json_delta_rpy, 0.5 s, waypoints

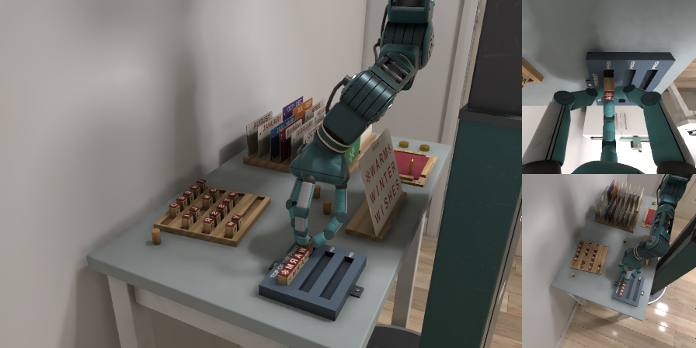R 93 299 56, -7 43 -90, -93 31 22, 16, tips 0 -17 152, 15 8 152, -12 7 151. Base. Camera -238 854 472, 55 -72 -43, -80 -60 -1

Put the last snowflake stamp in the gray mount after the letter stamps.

{"arm": {"position": {"x": -0.2, "y": 2.5, "z": -12.2}, "grip": 0.08, "thumb": {"thumb_x": 0.0, "thumb_y": 2.0, "thumb_z": -0.8}, "index": {"index_x": -2.1, "index_y": -1.5, "index_z": -1.1}, "middle": {"middle_x": 0.2, "middle_y": -0.4, "middle_z": -0.1}}, "base": {"forward": 0.1, "left": 0.0, "turn_left": 0.0}}
